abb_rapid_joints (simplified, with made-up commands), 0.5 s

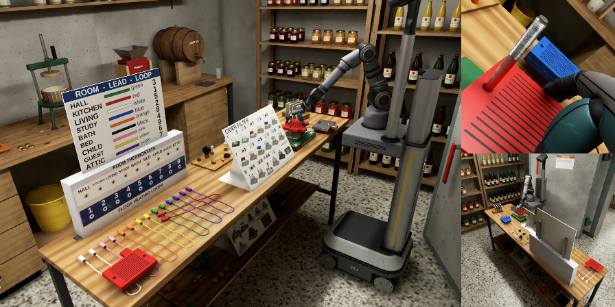R joints -39 17 -1 123 -70 19 102, 432 240 98, 1 10 -100, 100 1 1, 81, tips 12 -18 100, 18 93 103, 3 90 104. Torso joints 594. Base. Camera -411 1893 823, 56 -70 -44, -79 -61 -4
MoveAbsJ [-39.2,16.6,-1.2,122.5,-69.6,19.2,102.5], v10, fine, tool0;
g_MoveTo 80.6;
Set_thumb [12.3,-18.4,99.7];
Set_index [18.4,92.7,102.6];
Set_middle [2.7,90.5,103.8];
Set_torso [593.7];
Set_base [0.0,0.0,0.0];

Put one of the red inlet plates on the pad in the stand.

MoveAbsJ [-43.9,22.8,-6.1,122.8,-86.5,16.4,121.5], v80, fine, tool0;
Set_thumb [11.5,0.3,105.0];
Set_index [18.0,81.5,106.1];
Set_middle [3.3,77.2,105.3];
Set_base [0.0,-0.2,0.0];
